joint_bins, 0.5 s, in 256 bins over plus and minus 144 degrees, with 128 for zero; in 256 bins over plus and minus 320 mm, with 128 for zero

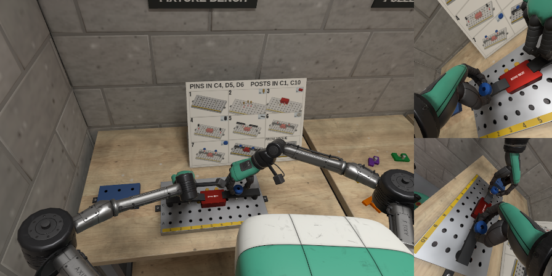R joints 95 38 -99 91 117 -54 -49, 484 -39 93, 1 -2 -100, -2 100 -2, 28, tips 15 25 125, 24 68 126, 6 69 125, -10 40 59, -21 40 53. L joints 103 53 -109 121 51 -68 80, 482 142 92, -1 1 -100, -100 -3 1, 28, tips 16 -25 124, 23 -69 125, 6 -68 125, -10 -40 59, -21 -40 53. Torso joints 301. Base. Camera -23 166 888, 69 -11 -71, -11 -99 4

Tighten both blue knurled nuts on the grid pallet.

139 130 115 143 93 139 193 35 128 128 128 128 128 128 128 128 128 128 128 127 128 128 128 131 133 124 122 154 150 74 35 128 128 128 128 128 128 128 128 128 128 128 127 128 128 128 128 128 128 128
